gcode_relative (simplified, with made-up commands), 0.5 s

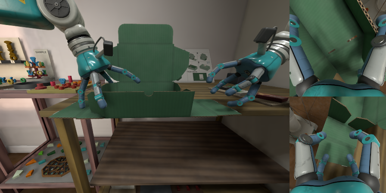R 437 -219 56, 4 73 -68, 95 -24 -20, 70, tips 0 -41 123, 42 0 123, 0 42 123, -42 0 123. L 451 99 38, 7 -38 -92, -99 -16 -1, 126, tips 0 90 111, 90 0 112, 0 -90 112, -90 0 112. Base. Head 0 17. Camera 170 0 122, 96 0 -30, 0 -100 0

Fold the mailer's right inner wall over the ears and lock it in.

T1 G91 G1 X-12.1 Y-26.0 Z-10.6 A10.4 B8.7 C-13.0 S54.6
T1 M100 (thumb) 0.0 7.2 0.0
T1 M100 (index) -6.4 0.0 -0.9
T1 M100 (middle) 0.0 -6.4 -0.9
T1 M100 (ring) 7.0 0.0 -0.9
T2 M100 (ring) -0.9 0.0 -0.4
